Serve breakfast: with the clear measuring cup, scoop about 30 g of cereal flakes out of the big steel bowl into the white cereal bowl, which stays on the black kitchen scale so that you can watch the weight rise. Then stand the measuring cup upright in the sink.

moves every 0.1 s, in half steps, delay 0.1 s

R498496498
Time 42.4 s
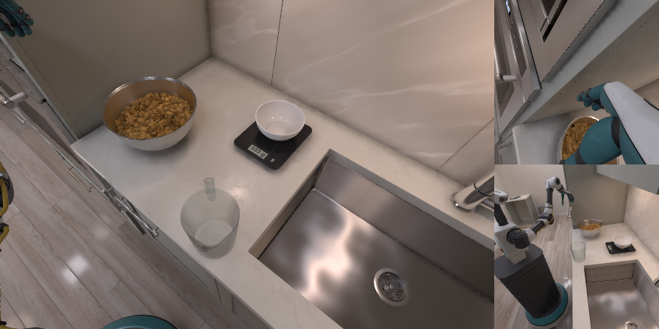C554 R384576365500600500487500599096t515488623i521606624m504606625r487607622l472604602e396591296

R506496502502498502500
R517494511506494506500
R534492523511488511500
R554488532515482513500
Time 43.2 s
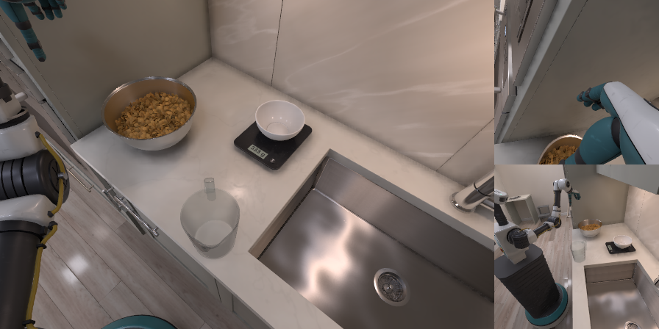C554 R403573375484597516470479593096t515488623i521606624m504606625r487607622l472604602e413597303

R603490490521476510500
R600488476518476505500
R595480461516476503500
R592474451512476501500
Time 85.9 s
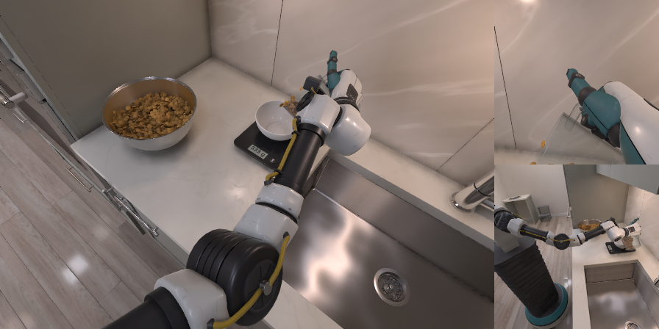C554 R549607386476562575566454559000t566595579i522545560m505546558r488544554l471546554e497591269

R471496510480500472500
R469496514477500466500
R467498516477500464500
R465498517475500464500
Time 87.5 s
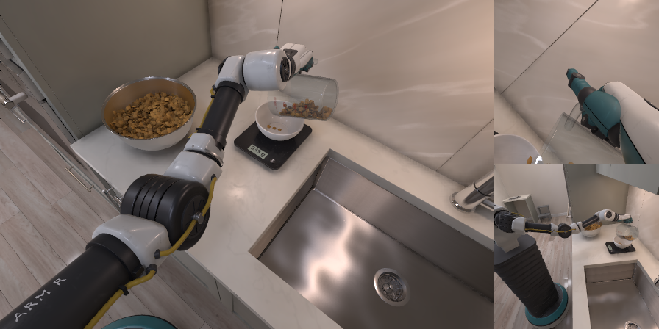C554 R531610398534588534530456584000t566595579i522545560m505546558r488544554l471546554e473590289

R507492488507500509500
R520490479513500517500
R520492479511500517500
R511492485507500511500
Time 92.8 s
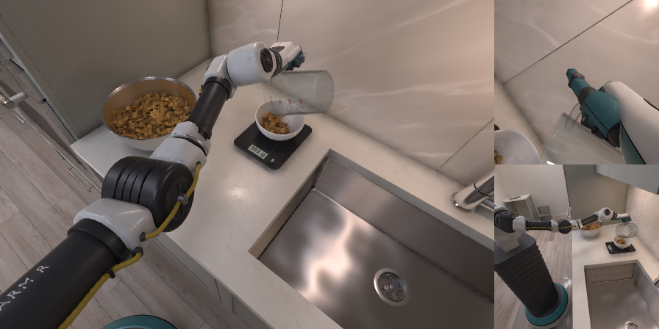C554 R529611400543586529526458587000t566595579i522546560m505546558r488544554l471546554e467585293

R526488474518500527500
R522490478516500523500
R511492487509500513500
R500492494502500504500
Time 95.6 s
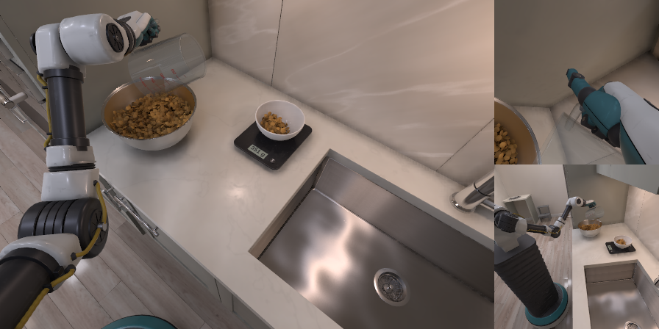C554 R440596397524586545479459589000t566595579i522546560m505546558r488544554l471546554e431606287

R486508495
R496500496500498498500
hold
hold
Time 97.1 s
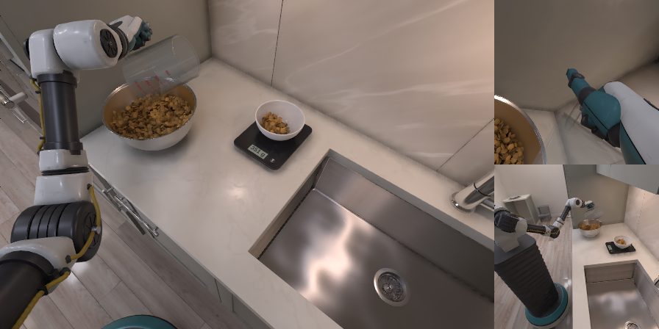C554 R437598397526585546474460588000t566595579i522546560m505546558r488544554l471546554e428607286

R482546497502496474500
R478562496500496474500
R476570498500498474500
R476570498500498476500
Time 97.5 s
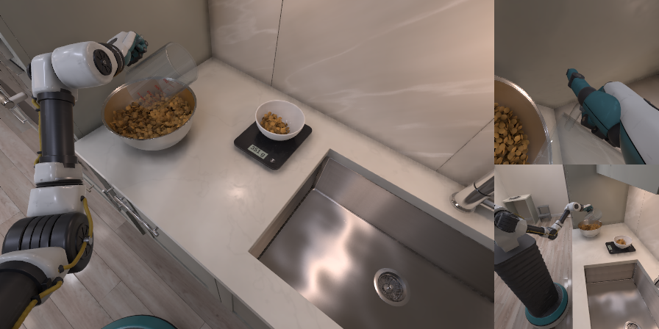C554 R434608397537580548465464587000t566595579i522546560m505546558r488544554l471546554e424611282

R474568498501498482500
R478558498
R478548496500500502500
R480532498501500516500
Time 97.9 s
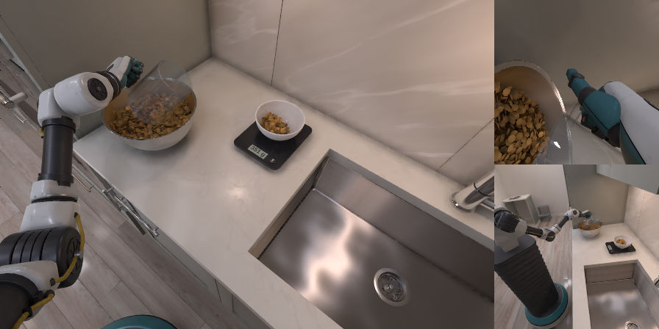C554 R430623397547574548460469586000t566595579i522546560m505546558r488544554l471546554e420615277

R478522498502500528500
R478510498503500542500
R480498496502500550500
R486490497502500556500
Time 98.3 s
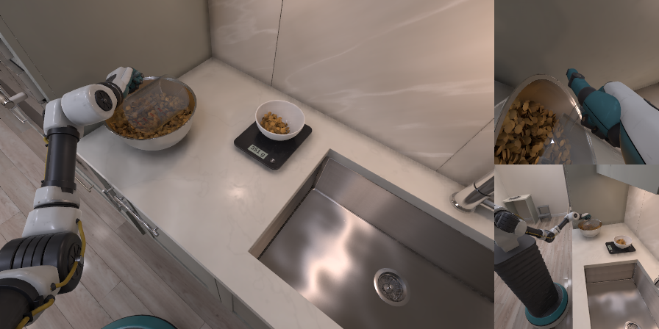C554 R425629397531581549467461586000t566595579i522545560m505546558r488544554l471546554e421617276

R492488497502500556500
R502486498502500558500i500501499m500501499r500501500
R508484499504500558500
R514480497504500558500i501501497m500502497r500501497
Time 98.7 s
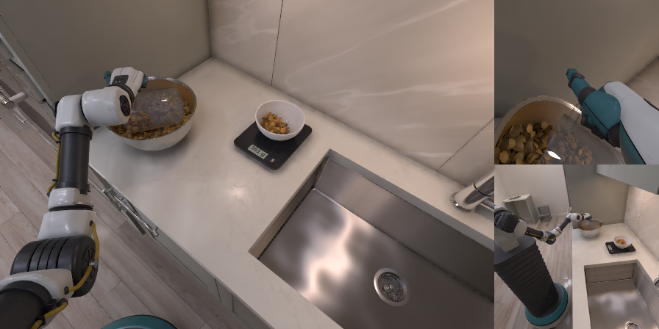C554 R423628397496586550487450585000t566595579i522545560m505546558r488544554l471546554e427619276

R520480496502500556500
R526478496502500556500
R530476496504500556500
R533470494504500554500
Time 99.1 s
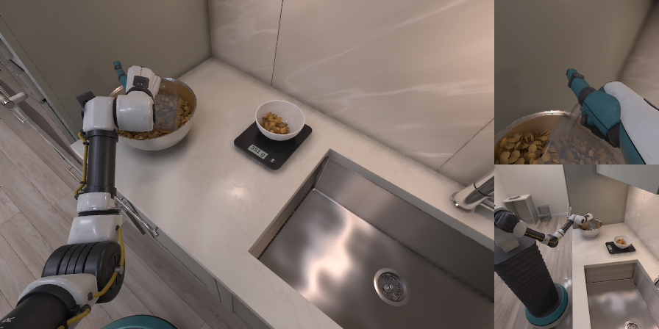C554 R426624397461576552509447584000t566595579i523545560m505546558r488544554l471546554e438621274

R533460494502500550500l500500499
R526442496501500534500
R520422498501500518500
R514414497500500494500m500501497
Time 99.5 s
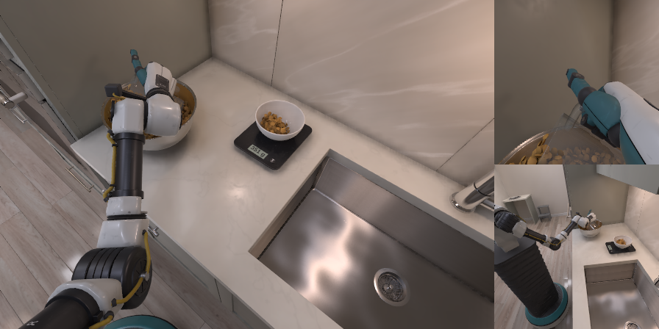C554 R432616397438558553526451583000t566595579i523545560m505546558r488544553l471546554e449621273

R512420497498500474500i500501499m500501499r500501500
R502436496497500456500
R492456497498500446500i500501497m500502497r500501497
R480470498499500440500
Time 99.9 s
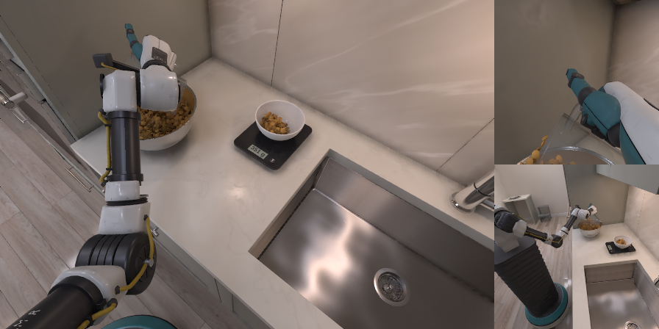C554 R435601397448567553519449584000t566595579i523545561m505546559r488544554l471546554e449616279

R476482498497500440500
R474492498496500446500
R476498498498500454500
R480502496499500466500
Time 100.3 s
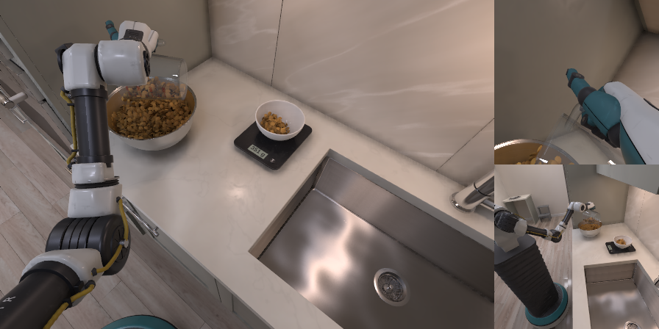C554 R432598397480584551496447585000t566595579i523545560m505546558r488543553l471546554e438612284

R486500497500500476500
R492498497499500486500
hold
hold
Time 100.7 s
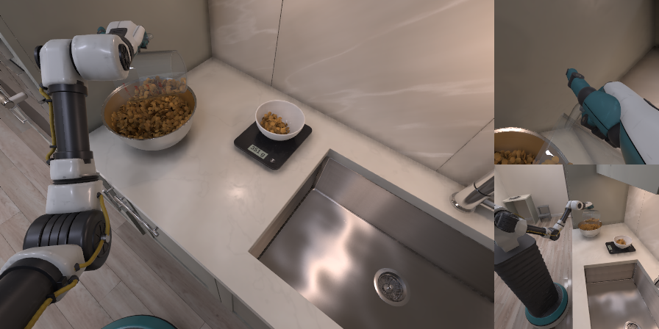C554 R430599397496586551486449585000t566595579i523545560m505546558r488543553l471546554e431610284

hold
R496496496
hold
hold
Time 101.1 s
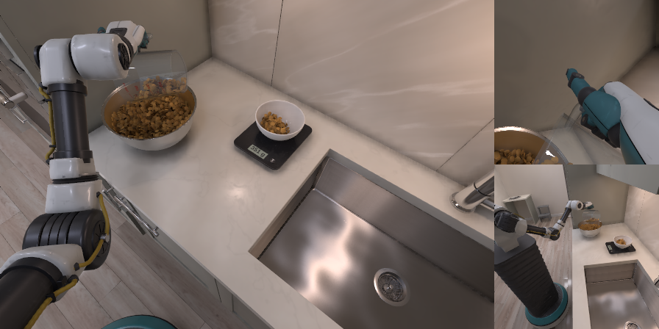C554 R430599397497586550486450585000t566595579i523545560m505546558r488543553l471546554e431610284

hold
hold
R498496498
hold
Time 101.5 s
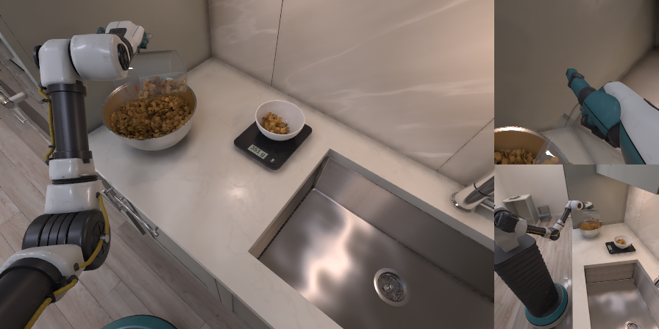C554 R430599397497586550486450585000t566595579i523545560m505546558r488543553l471546554e431610284

R500494498500500500500
R506492496502500506500
R516490497501500516500
R528488496500500528500
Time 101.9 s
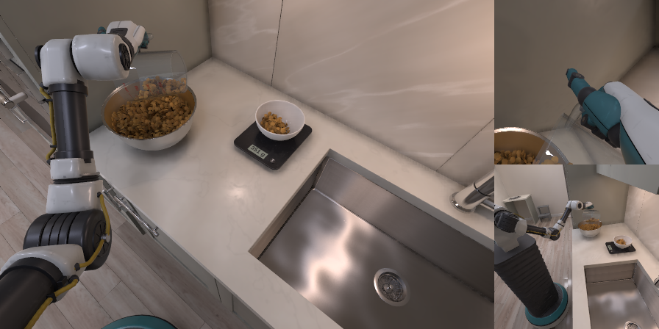C554 R430599397495586551487449585000t566595579i523545560m505546558r488543553l471546554e432611284

R538482495501500538500
R547482494502500546500
R551480494504500552500
R551480494504500556500
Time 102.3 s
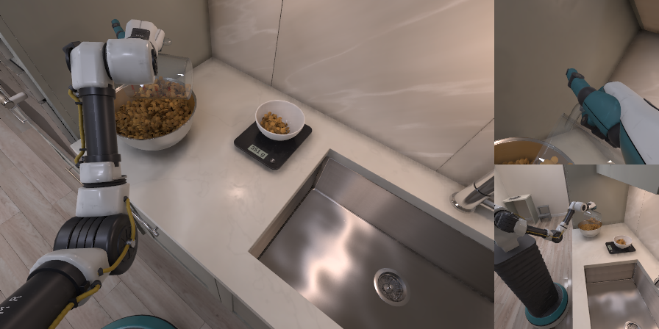C554 R438597397472581552501447585000t566595579i523545560m505546558r488543553l471546554e444612283

R550480496502502556500
R556480498502504546500
R568482501503506534500
R586488505505512518500
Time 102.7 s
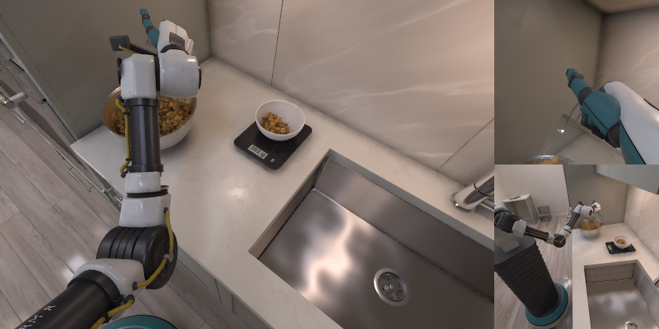C554 R448593397444563554523450583000t566595579i523545560m505546558r488543553l471546554e461612279

R600494506504516506500
R606498504502518500500
R608500500502518500500
R609504496502518500500
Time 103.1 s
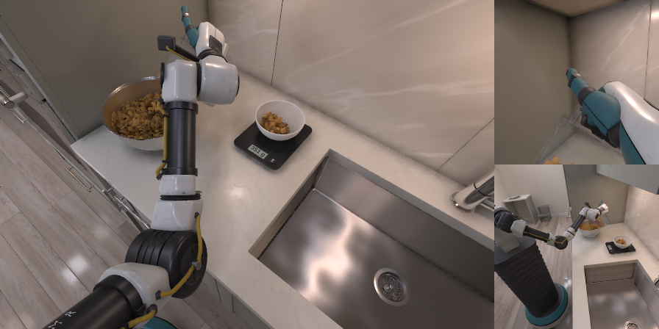C554 R469592399445557561536450579000t566595579i523545560m505546558r488543553l471546554e473609277

R609508492500518500500
R609508488500520500500
R607508486502520500500
R606506482502520500500
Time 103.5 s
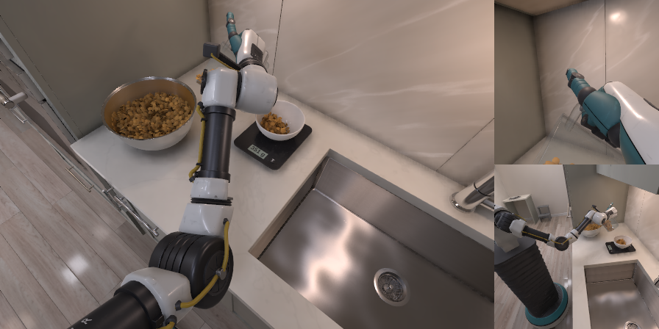C554 R494594398453556568547450573000t566595579i523545560m505546558r488543553l471546554e483604273

R606502478502520502500
R604500474502520502500
R605502470502520500500
R603508466502520502500
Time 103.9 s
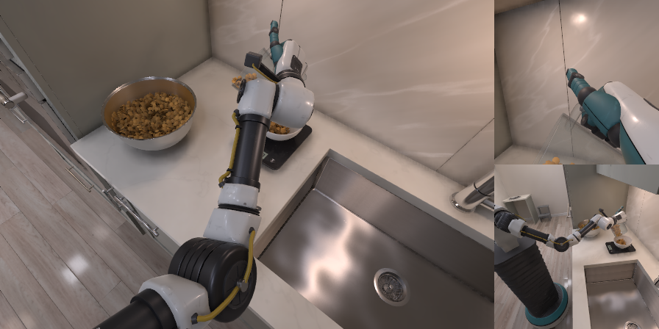C554 R517596395462554575557450565000t566595579i523545560m505546558r488543553l471546554e491600269

R599514463502520504500
R591524463500520504500
R579532464498520504500
R556530470496516500500
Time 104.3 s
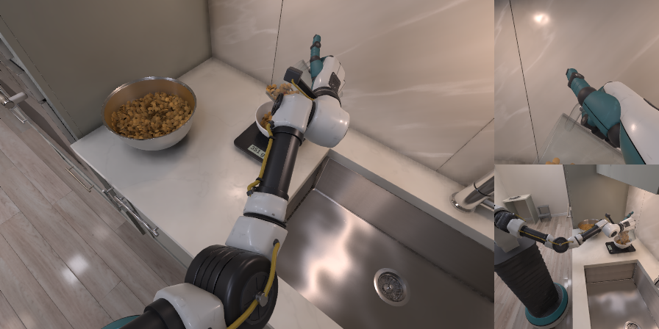C554 R540600388472552581567451555000t566595579i523545560m505546558r488543553l471546554e497597266

R532520480492512495500
R511508491491506491500
R496502496493502491500
R492496497
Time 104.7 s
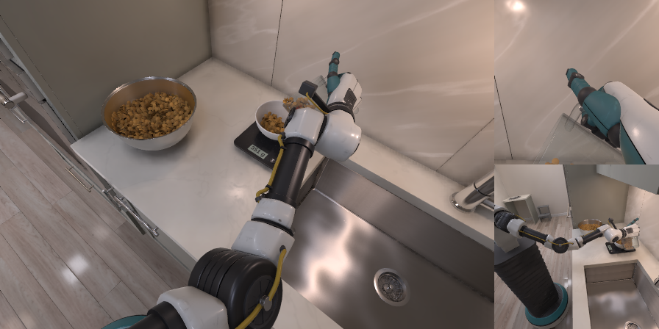C554 R550606384480556580571452552000t566595579i523545560m505546558r488543553l471546554e497596265

R494496496498502498500
hold
hold
hold
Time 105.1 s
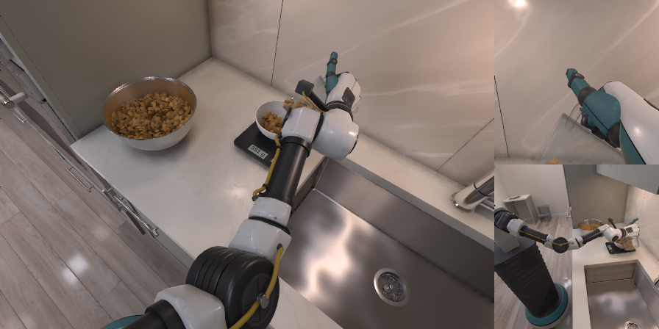C554 R549607384482558579570451552000t566595579i523545560m505546558r488543553l471546554e497597265

hold
R492494499494500494500
R488494503489500487500
R479494508482500479500
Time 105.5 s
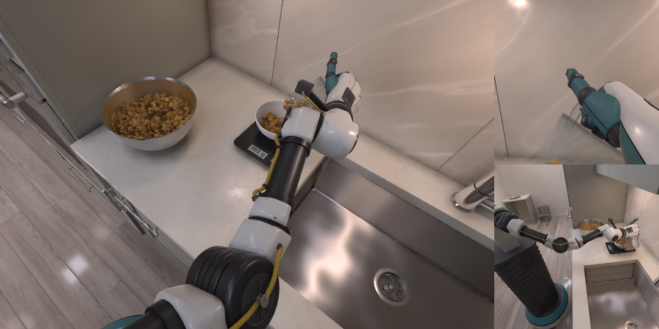C554 R549607384483560579569450552000t566595579i523545560m505546558r488543553l471546554e496597266

R471496514478500472500
R467496518474500468500
R466498520473500466500
R466498520473500466500
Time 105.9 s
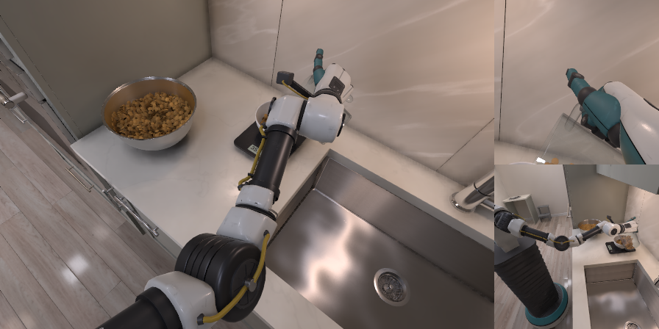C554 R545608388496573568559447560000t566595579i523545560m505546558r488543553l471546554e491597271

R466500520475500466500
R469498518476500470500
R471496516478500474500
R473494516482500477500
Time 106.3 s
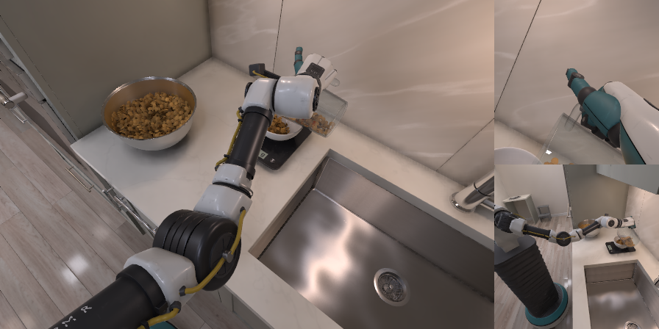C554 R539609392515584553546447571000t566595579i523545560m505546558r488543553l471546554e483596279

R473494514484500479500
R479494510487500483500
R483494507491500487500
R481498507489500485500
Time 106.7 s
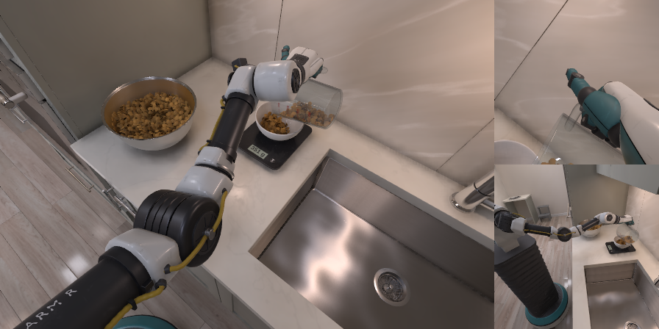C554 R535609395528586543539449577000t566595579i523545560m505546558r488543553l471546554e477593285

R477498510485500481500
R473498514482500479500
R477496512485500481500
R492494499496500496500
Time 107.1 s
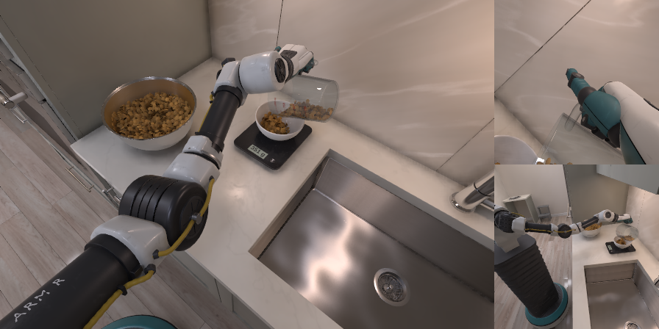C554 R532610398538586534532453582000t566595579i523545560m505546558r488543553l471546554e471590290

R511492485509500513500
R524490474517500519500
R522490476517500519500
R511492485509500513500
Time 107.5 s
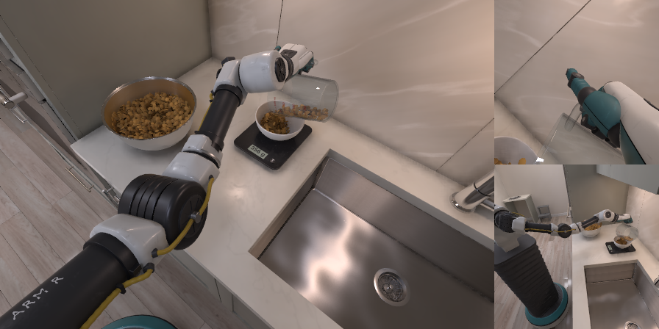C554 R533610397535586537534452580000t566595579i523545560m505546558r488543553l471546554e473591288

hold
hold
hold
hold
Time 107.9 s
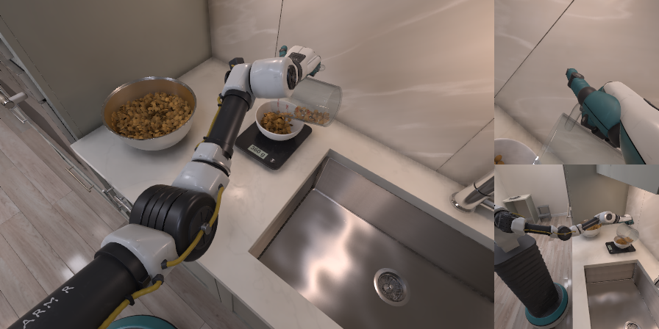C554 R535609396530586541537450578000t566595579i523545560m505546558r488543553l471546554e475592286

hold
hold
hold
hold
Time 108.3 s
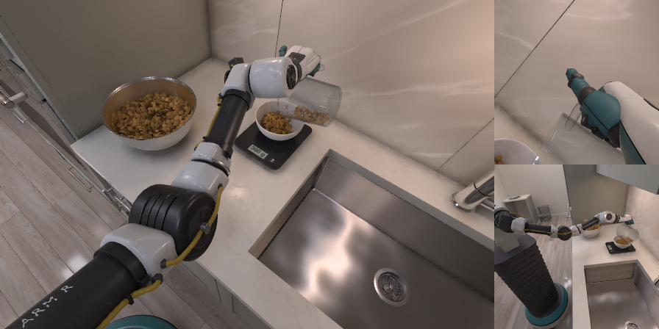C554 R535609396530586541537450578000t566595579i523545560m505546558r488543553l471546554e475592286

hold
hold
R486496503493500489500
R475498512485500481500
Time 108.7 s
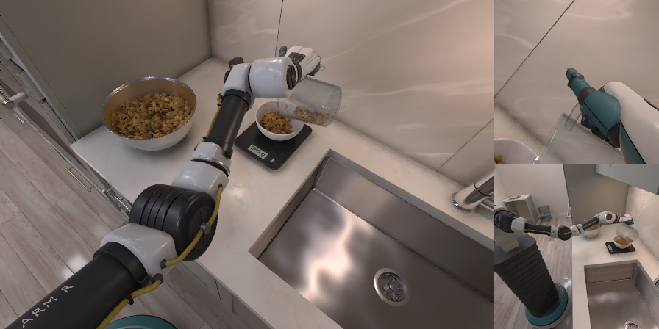C554 R535609396530586541537450578000t566595579i523545560m505546558r488543553l471546554e475592286

R469498518482500477500
R473496514484500479500
R492494499494500496500
R515492481509500513500
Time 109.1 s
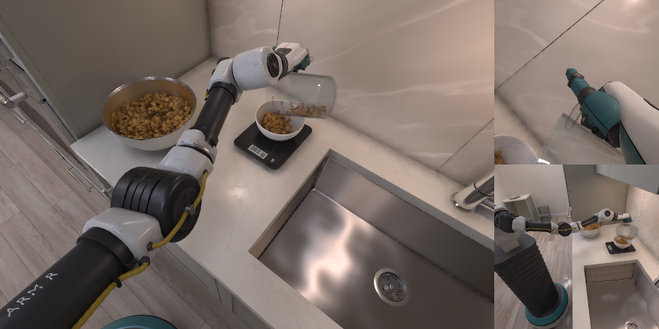C554 R530610399542585531530455584000t566595579i523545560m505546558r488543553l471546554e469588292

R528490472518500521500
R524492474518500521500
R511492483511500513500
hold
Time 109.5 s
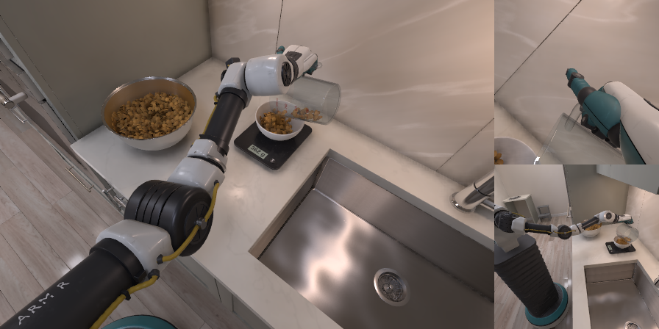C554 R534609396532586539536451579000t566595579i523545560m505546558r488543553l471546554e475592287

hold
hold
hold
hold
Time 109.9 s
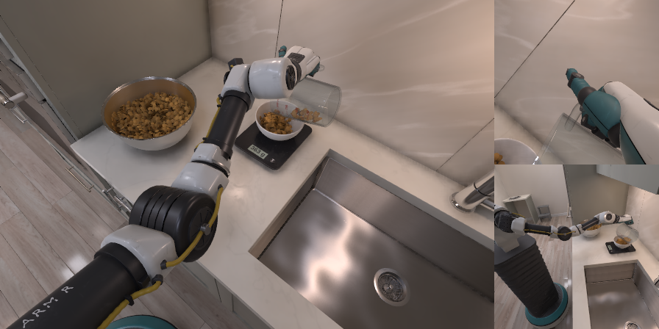C554 R534609396530586541537450578000t566595579i523545560m505546558r488543553l471546554e475593286

R500494494500500502500
R505494490506500506500
R513494485511500513500
R524494476518500521500
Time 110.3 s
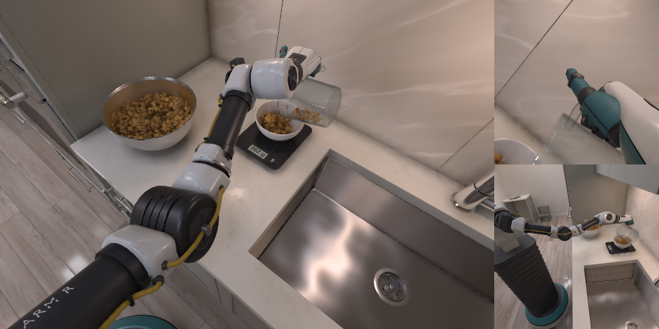C554 R535609396528586542538450577000t566595579i523545560m505546558r488543553l471546554e476593286

R531492468524500530500
R537492465529500538500
R535488465533500543500
R525486468533498541500
